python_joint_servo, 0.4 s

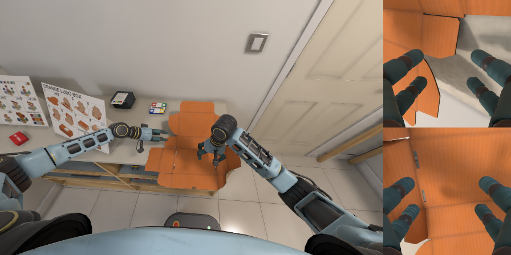R joints 30 21 -48 111 41 -106 -31, 399 -58 899, 2 11 -99, 3 99 11, 70, tips 19 -43 131, 19 43 131, -19 43 131, -19 -43 131. L joints 42 63 -69 97 99 -31 -86, 509 199 865, 38 -60 -71, 26 80 -54, 51, tips 19 34 131, 19 -34 131, -19 -33 131, -19 33 131. Torso joints 753. Base. Head 4 52. Camera 129 7 1447, 62 4 -79, 7 -100 0
right.servo_j([0.520, 0.367, -0.829, 1.929, 0.716, -1.859, -0.534])
right.gripper.move(0.070)
right.move_thumb(0.019, -0.043, 0.131)
right.move_index(0.019, 0.043, 0.131)
right.move_middle(-0.019, 0.043, 0.131)
right.move_ring(-0.019, -0.043, 0.131)
left.servo_j([0.729, 1.095, -1.210, 1.689, 1.719, -0.549, -1.497])
left.gripper.move(0.051)
left.move_thumb(0.019, 0.034, 0.131)
left.move_index(0.019, -0.034, 0.131)
left.move_middle(-0.019, -0.033, 0.131)
left.move_ring(-0.019, 0.033, 0.131)
torso.move(0.753)
base.move(0.000, 0.000, 0.000)
head.move(0.069, 0.902)

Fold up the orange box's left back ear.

right.servo_j([0.628, 0.249, -0.954, 1.528, 0.644, -1.710, -0.674])
left.servo_j([0.667, 0.879, -1.052, 1.286, 2.165, -0.849, -2.013])
